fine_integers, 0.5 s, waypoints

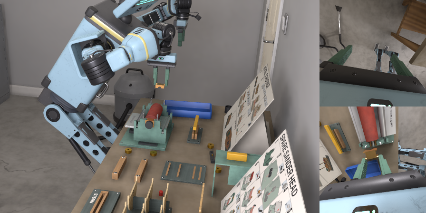R 384 -355 190, 0 -1 -100, -100 0 0, 33. L 386 281 211, 0 0 -100, 0 -100 0, 110. Base. Camera 631 -1960 752, -14 91 -38, 98 17 4
38421,-35508,18956,22202,-22106,114,3338,38571,28101,21089,31400,12,35,11000,0,0,0

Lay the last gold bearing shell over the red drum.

38133,-35780,15414,22105,-22205,115,2973,38568,28094,21087,31400,9,33,11000,12,-39,0
